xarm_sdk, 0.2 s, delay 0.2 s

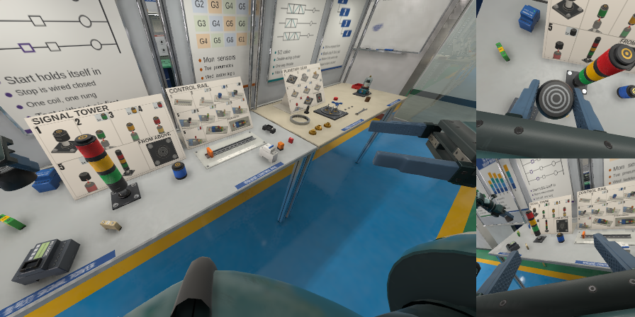R 285 -294 343, 65 74 -15, 75 -66 -4, 110. L 430 393 261, 56 21 -80, 35 -94 0, 49. Base. Camera 113 -16 490, 75 -15 -64, -19 -98 0
right.set_servo_cartesian([285.0, -293.8, 342.9, -165.3, -81.3, 33.9])
right.set_gripper_position(850)
left.set_servo_cartesian([430.3, 393.0, 260.9, 180.0, -36.9, 20.2])
left.set_gripper_position(377)
base.move(0.0, 0.0, 0.0)

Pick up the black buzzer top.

right.set_servo_cartesian([284.8, -293.9, 342.9, -165.3, -81.3, 33.9])
left.set_servo_cartesian([490.0, 319.8, 298.5, 180.1, -37.3, 17.0])
left.set_gripper_position(300)
base.move(-0.1, 0.0, 0.0)
